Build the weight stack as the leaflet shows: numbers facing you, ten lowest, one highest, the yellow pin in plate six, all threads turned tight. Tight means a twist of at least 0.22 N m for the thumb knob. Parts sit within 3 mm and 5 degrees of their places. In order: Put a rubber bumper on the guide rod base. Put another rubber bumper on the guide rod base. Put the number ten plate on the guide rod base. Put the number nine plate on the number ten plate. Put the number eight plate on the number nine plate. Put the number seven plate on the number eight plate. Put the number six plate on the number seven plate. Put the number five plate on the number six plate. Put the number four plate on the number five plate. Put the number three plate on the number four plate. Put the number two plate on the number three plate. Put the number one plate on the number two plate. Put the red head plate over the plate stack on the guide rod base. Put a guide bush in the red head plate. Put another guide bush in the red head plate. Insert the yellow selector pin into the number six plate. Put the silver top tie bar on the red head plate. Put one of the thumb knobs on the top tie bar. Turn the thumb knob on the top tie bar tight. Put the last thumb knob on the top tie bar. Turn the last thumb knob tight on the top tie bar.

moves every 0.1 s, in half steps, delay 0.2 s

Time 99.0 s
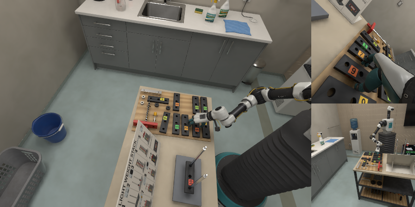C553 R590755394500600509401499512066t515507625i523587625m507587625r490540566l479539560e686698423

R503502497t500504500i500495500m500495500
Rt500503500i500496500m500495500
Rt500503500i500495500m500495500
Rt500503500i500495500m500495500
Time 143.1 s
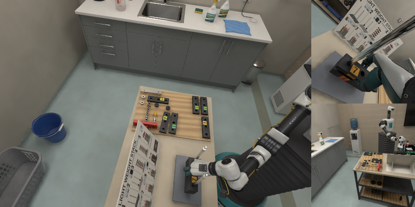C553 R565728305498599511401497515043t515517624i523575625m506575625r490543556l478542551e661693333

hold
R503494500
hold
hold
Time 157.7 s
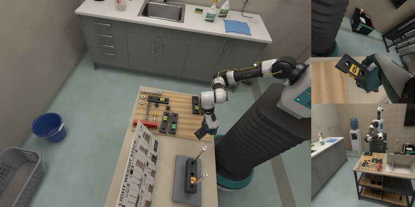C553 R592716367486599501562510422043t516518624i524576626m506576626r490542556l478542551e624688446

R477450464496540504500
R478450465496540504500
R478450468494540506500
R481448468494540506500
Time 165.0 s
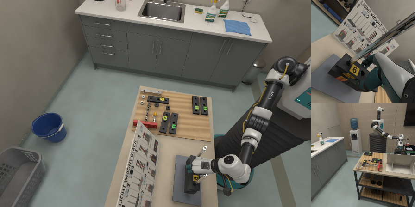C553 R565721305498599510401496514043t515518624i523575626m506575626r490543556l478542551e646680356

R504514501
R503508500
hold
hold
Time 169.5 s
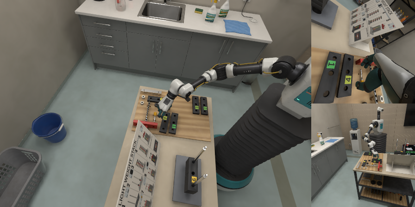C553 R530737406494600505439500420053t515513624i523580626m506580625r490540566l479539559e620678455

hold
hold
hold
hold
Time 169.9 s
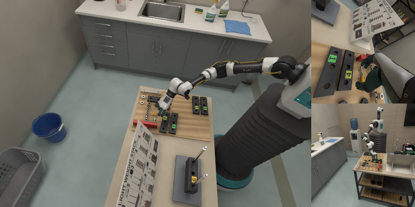C553 R531739410493600505441500419053t515513624i523580626m506580625r490540566l479539559e620676457

R503496497
R501496496
hold
hold
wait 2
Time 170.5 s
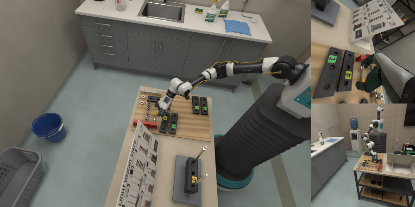C553 R530739409493600505441500419053t515513624i523580626m506580625r490540566l479539559e620677456

B498499501
B495497503
B491494506
B487492508
B482489510
B479487512
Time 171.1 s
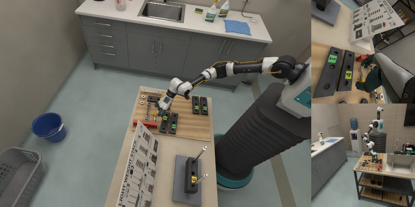C553 R531739410493600505442500419053t515513624i523580626m506580625r490540566l479539559e620677458

B476485515
B473483516
B470481518
B467480520
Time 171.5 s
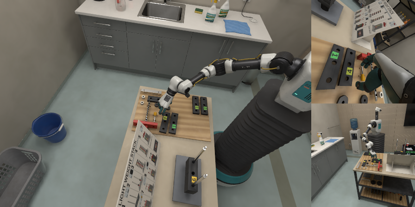C553 R532739413493600505445500417053t515513624i523580626m506580625r490540566l479539559e619677464

B465478521
B463476522
B461475523
R503498500 B460474524
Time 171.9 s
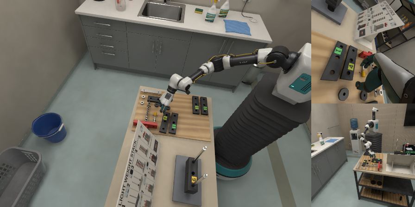C553 R533739418493600504449500414053t515513624i523580626m506580625r490540566l479539559e618677475

B459474525
B458473526
B457473526
B457473526
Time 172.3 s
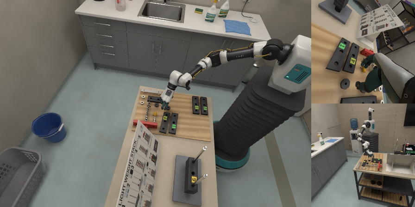C553 R535739426493600504456500410053t515513624i523580626m506580625r490540566l479539559e616677487

B458473526
B459473525
B460474524
B461476523
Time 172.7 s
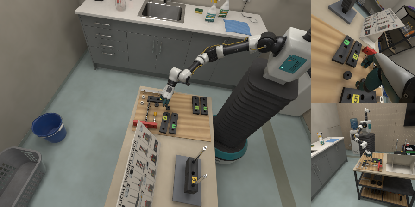C553 R536739433492600503463500407053t515513624i523580626m506580625r490540566l479539559e612677500

B463477522
B466478521
B468479520
B470481518
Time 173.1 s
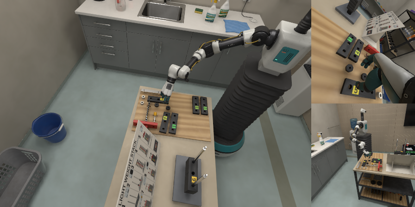C553 R537739440492600503469500405053t515513624i523580626m506580625r490540566l479539559e608677513

B473483516
B476485514
B480488512
B484490510
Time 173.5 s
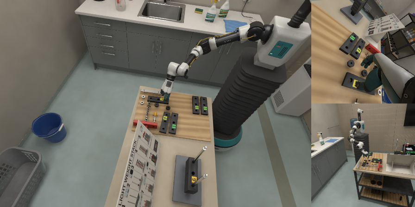C553 R537739445492600502474500403053t515513624i523580626m506580625r490540566l479539559e604677521

B487492508
B491494506
B495497503
B497498502
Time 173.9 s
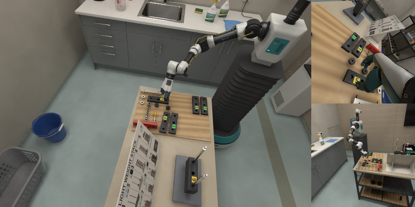C553 R537738448492600502477500403053t515513624i523580626m506580625r490540566l479539559e601677527

B497494503
B494486508
B490478512
B486473516
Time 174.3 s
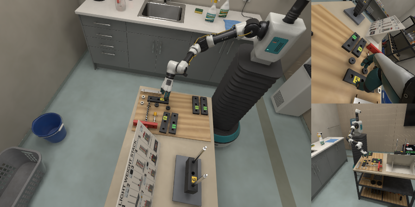C553 R537738448492600502478500402053t515513624i523580626m506580625r490540566l479539559e600677528

B485469517
B484468518
B485469518
B486473516
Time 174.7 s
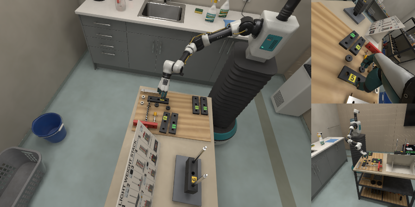C553 R530739450492600501482500402053t515513624i523580626m506580625r490540566l479539559e590677531

B489478513
B493484509
B497492504
hold
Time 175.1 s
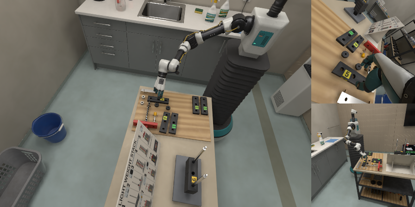C553 R524739451492600501487500401053t515513624i523580626m506580625r490540566l479539559e580677535

hold
hold
hold
hold
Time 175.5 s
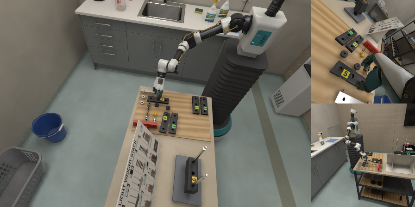C553 R523738450492600501488500401053t515513624i523580626m506580625r490540566l479539559e578677536

R500514503
R501528504
R503542506
R503542506
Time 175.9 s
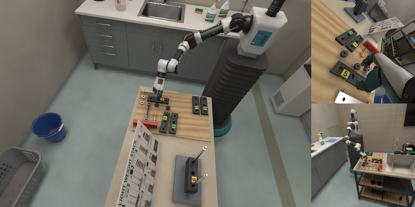C553 R522740451492600501488500401053t515513624i523580626m506580625r490540566l479539559e579677535

R504538504500498500500
R503530503
R503524503
R503520500
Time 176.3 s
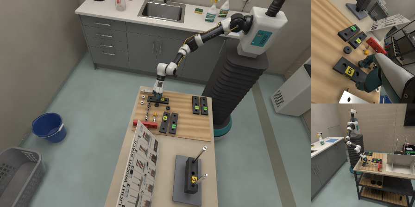C553 R522749452492600501488500401053t515513624i523580626m506580625r490540566l479539559e582682532

R503512497
R504504496
R501500496
R501502493t500495500i500506500m500506500
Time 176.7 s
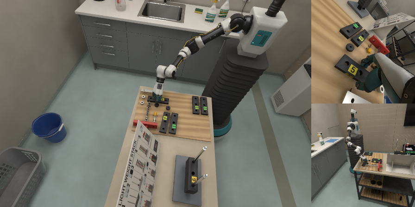C553 R523754451492600501488500401053t515513624i523580626m506580625r490540566l479539559e583684529

R501504493t500492500i500509500m500512500
R503506491m500514500
Ri500505499m501513500
Rm501508500
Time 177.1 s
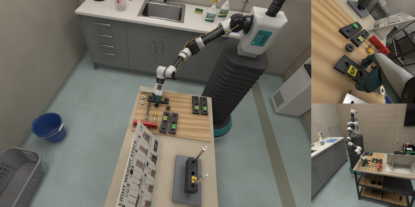C553 R522754450492600501488500401060t515509624i523585626m506582625r490540566l479539559e584685527

Ri501500500
R503496503i500499500m500500501
R504500507m500496500
R503502511t500506500i500494500
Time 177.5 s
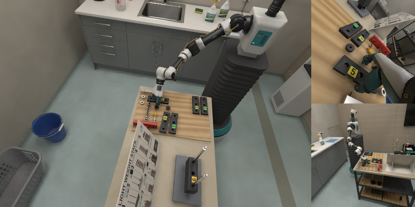C553 R522755449492600501488500401073t515505624i524590625m507595625r490540566l479539559e584686525

R503502508i500494500m499495500
Ri500494500m499495500
Rt500505500i500495500m500495500
Rt500504500i500495500m500495500
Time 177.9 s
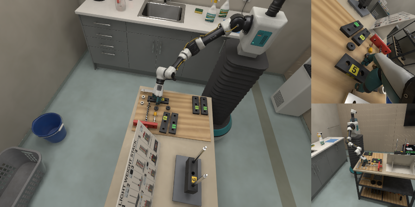C553 R522756451492600501488500401064t515509624i524585625m507591625r490540566l479539559e584686526

Rt500504500i500495500m500495500
Rt500504500i500495500m500495500
Rt500504500i500495500m500495500
Rt500504500i500501500m500495500
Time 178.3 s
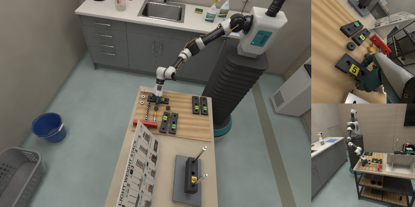C553 R522756451492600501488500401053t515513624i524579625m506585625r490540566l479539559e584686526

Rt500499500i500501500m500495500
Rm500495500
Rm500495500
Rt501507500i500497500m500497500
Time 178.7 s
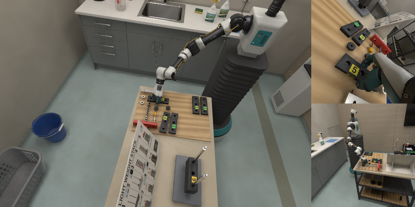C553 R522756451492600501488500401048t515515624i524578625m506579625r490540566l479539559e585686526

Rt502520497i499491499m500492498r500500497l500500498
Rt503530493i499486498m500487496l501500497
Rt502531492i499485497m500485495r500500497
Rt502532492i498483497m499483495r500500497l501501497
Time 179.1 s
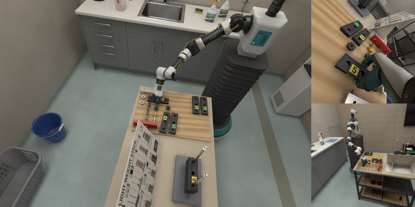C553 R522756451492600501488500401045t515517624i524577625m506577626r490540565l478539558e585686526

Rr500500497
Rt502531491r500500497l500500498
Rr500500497l500500498
hold
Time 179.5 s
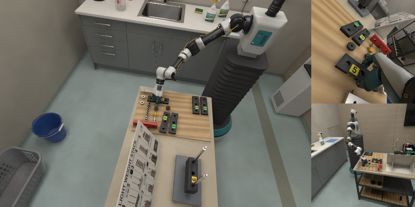C553 R522757451492600501488500401043t515518624i523576625m506576625r490540561l479540555e585686526

Rr500501497l500501498
hold
hold
R501492501t502531491r500501499l500501499
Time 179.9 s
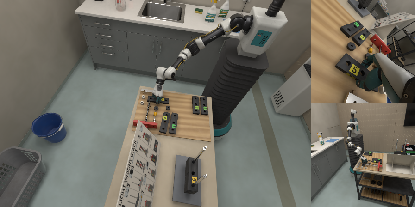C553 R522757451492600500489500401043t515518624i523576625m506576625r490541558l479540552e585686526

hold
R501492501
Ri499483496r499501499
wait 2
R501480501
R501464501
R500440500500502500500
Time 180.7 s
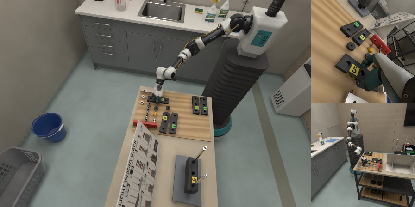C553 R522756451492600501488500401043t515518624i524576625m506576625r490542556l478542551e584686526

R500422497500506500500
R489400497503516500500
R479396496507528498500
R473404496507538498500
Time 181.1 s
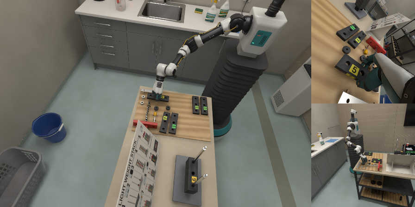C553 R521746451492600502485500401043t515518624i524576625m506576626r490542556l478542551e582682531

R475420497507540498500
R475426500506540500500t501531491r500501500
R476430502506540500500
R480434503506540500500
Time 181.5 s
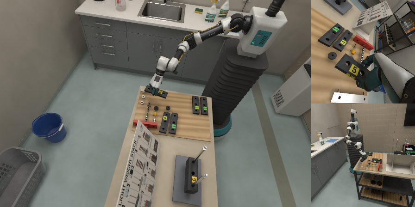C553 R516729450495600508461506408043t515518624i524576625m506576626r490542556l478542551e578676532

R482436504504540501500
R482434507503542503500
R483436509503542503500
R485436510503540503500
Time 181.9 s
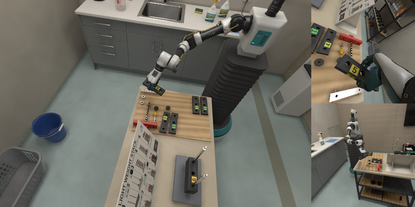C553 R511718451498599512436508423043t514518624i524576625m506576626r490543556l478542551e576674528

R487438510503540503500
R487438513503540503500
R489438514503540503500
R489438514501540504500
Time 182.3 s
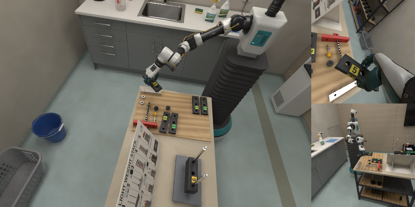C553 R507707453500599514417508445043t514518624i524576625m506576626r490543556l478542551e576674523

R490436516501542504500
R492438517501540504500
R493438516500540506500
R495438517500540506500
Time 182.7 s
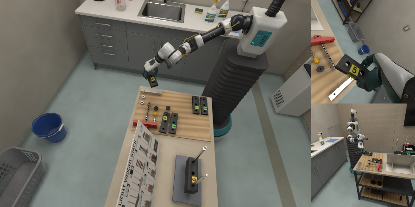C553 R504696455503599515404507472043t514518624i524576625m506576626r490543556l478542551e576673515

R496438518499540504500
R495438520499540504500
R496438521500540506500
R497438523500540506500
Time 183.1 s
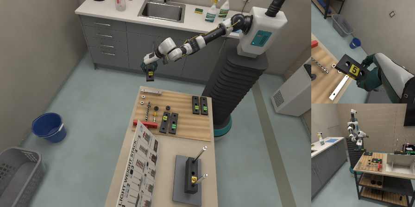C553 R502686459504599513400504500043t514518624i524576625m506576626r490543556l478542551e577670507

R499438521500540506500
R499438521499540504500
R499440521499538504500
R502444521500534506500
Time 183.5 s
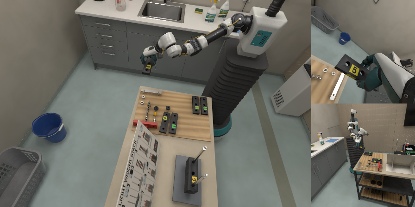C553 R500675462504599512404500528043t514518624i524576625m506576626r490543556l478542551e578665498

R503450520500530506500
R503456517499526504500
R503464514499520504500
R504472510500514503500t503531491
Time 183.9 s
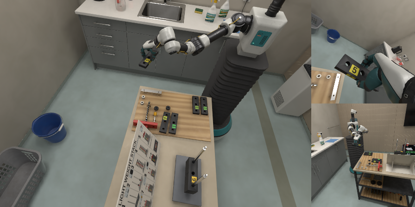C553 R500666466503599510414498550043t514518624i524576625m506576626r490543556l478542551e578657491

R504478507499510501500
R506482506499506501500
hold
hold
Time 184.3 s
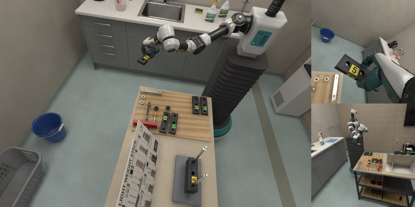C553 R499663467503600509419497558043t514518624i524576625m506576626r490543556l478542551e578653488

hold
hold
hold
R507492504
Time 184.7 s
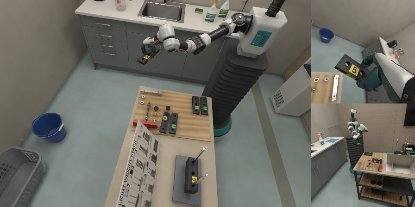C553 R499662467502600509419497559043t514518624i524576625m506576626r490543556l478542551e578653488

hold
hold
hold
B502502502
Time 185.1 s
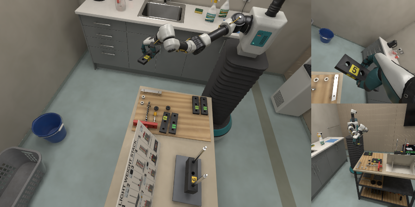C553 R500663468502600509419497559043t514518624i524576625m506576626r490543556l478542551e578654488

B508511509
R507488501 B516523520
B523535530
B529545538
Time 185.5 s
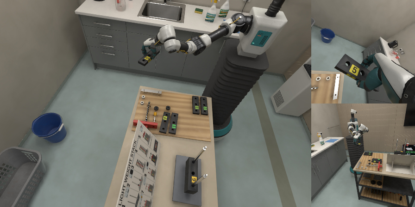C553 R501663464503600508418497558043t514518624i524576625m506576626r490543556l478542551e580654485

Rt504531491 B533550542
B533549542
B530545539
B524537531
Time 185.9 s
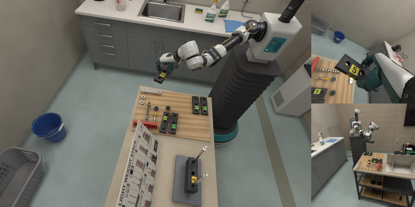C553 R527662424501600509412496548043t515518624i524576625m506576626r490543556l478542551e599654459

B517526522
B508512511
B505502505
B509496506
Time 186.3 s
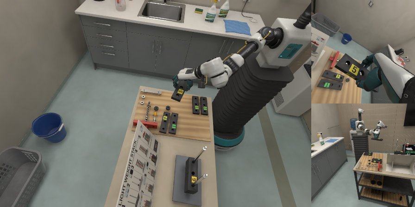C553 R547662399500600510409496541043t516518624i524576625m506576626r490543556l478542551e617654438

B517494512
B525492518
Rt501531491 B532491523
B538490527
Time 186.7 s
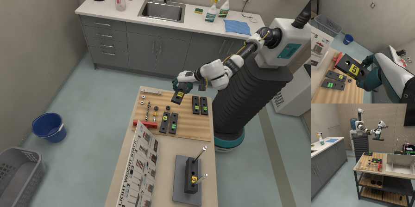C553 R545663393501600509408497538043t516518624i524576625m506576626r490543556l478542551e618653431

B542489530
R501490504 B544488531
B545487532
B545487532
